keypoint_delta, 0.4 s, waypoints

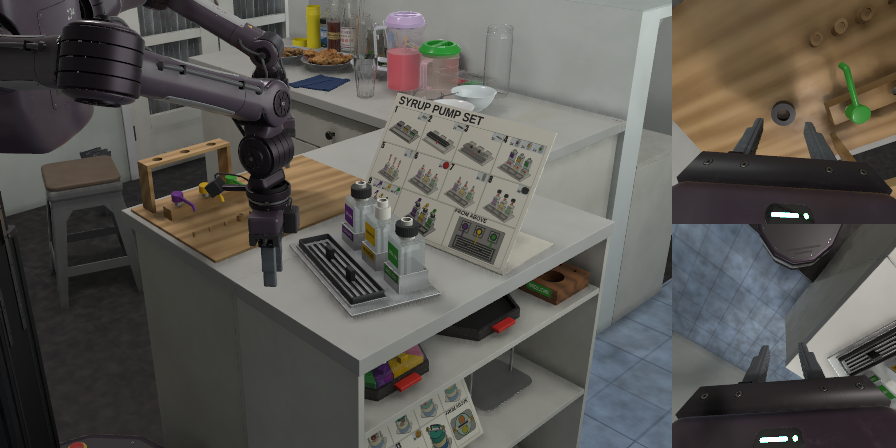R -111 623 1130, 0 100 0, 11 0 99, 40. L -166 704 1826, 0 100 0, -98 0 -20, 58. Base. Camera 783, -1 43 90, 100 1 0

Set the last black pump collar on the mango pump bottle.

R500500500500500500500500500 L501555497493500499509500502 B500500500
